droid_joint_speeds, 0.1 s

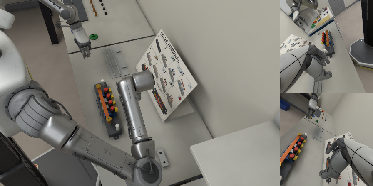R joints 32 54 -38 134 58 -72 14, 521 -159 237, 0 -1 -100, 56 83 -1, 42, tips 12 11 134, 16 91 136, 7 47 80, -11 43 71. L joints 64 81 -91 119 114 -34 -61, 476 299 143, 0 0 -100, 0 100 0, 29, tips 15 -28 134, 26 -73 136, 6 -73 136, -11 -43 71. Torso joints 840. Base. Camera 67 -746 1221, 37 47 -80, 80 -60 2

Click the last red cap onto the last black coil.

[0.01, 0.00, -0.02, -0.03, 0.02, 0.03, -0.10, 0.60, 0.000, 0.000, 0.000, 0.000, 0.000, 0.000, 0.000, 0.000, 0.000, 0.000, 0.000, 0.000, 0.00, 0.00, 0.00, 0.00, 0.00, 0.00, 0.00, 0.72, 0.000, 0.000, 0.000, 0.000, 0.000, 0.000, 0.000, 0.000, 0.000, 0.000, 0.000, 0.000, 0.000, 0.000, 0.000, 0.00]
